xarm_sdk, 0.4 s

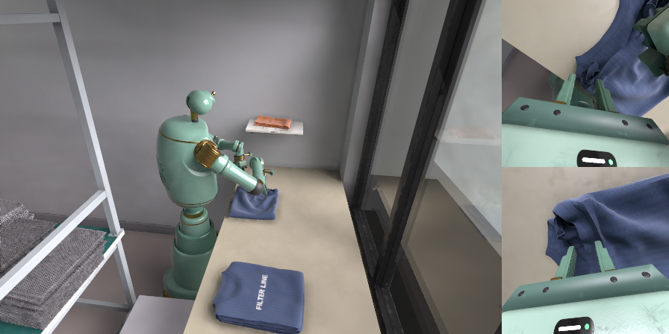R 465 -69 830, 24 -18 -95, -53 -85 3, 36. L 358 61 897, 9 -17 -98, -3 -99 17, 37. Base. Camera -289 -1525 1877, 36 81 -47, 91 -40 1
right.set_servo_cartesian([464.9, -68.7, 829.9, 178.3, -17.5, -31.5])
right.set_gripper_position(275)
left.set_servo_cartesian([357.6, 61.3, 896.7, 170.2, -5.2, -1.0])
left.set_gripper_position(285)
base.move(0.0, 0.0, 0.0)

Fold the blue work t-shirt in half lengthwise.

right.set_servo_cartesian([465.6, -67.7, 829.3, 178.6, -17.5, -31.6])
right.set_gripper_position(182)
base.move(0.1, 0.0, 0.0)
